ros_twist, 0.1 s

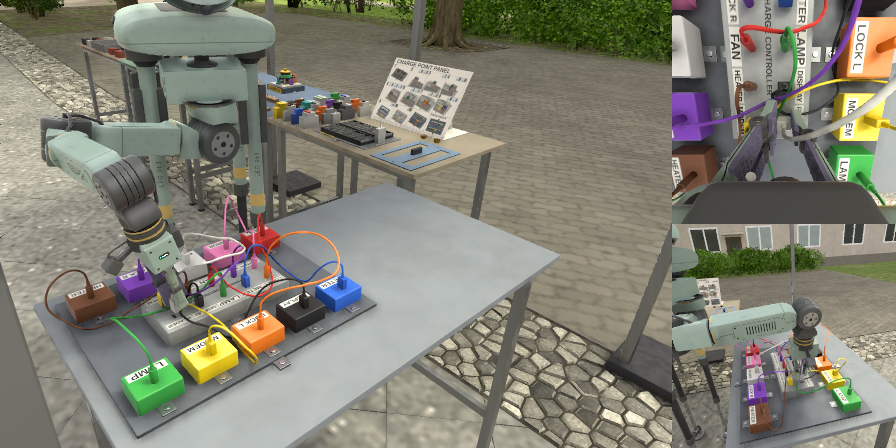R 711 -153 82, -8 22 -97, 94 35 0, 17. Base. Camera 1501 -171 628, -82 34 -46, 37 93 3

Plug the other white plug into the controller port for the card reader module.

twist: {linear: {x: -0.012, y: 0.040, z: -0.003}, angular: {x: 0.00, y: 0.00, z: 0.00}}
gripper: {position: 0.010}
cmd_vel: {linear: {x: 0.000, y: 0.000}, angular: {z: 0.00}}
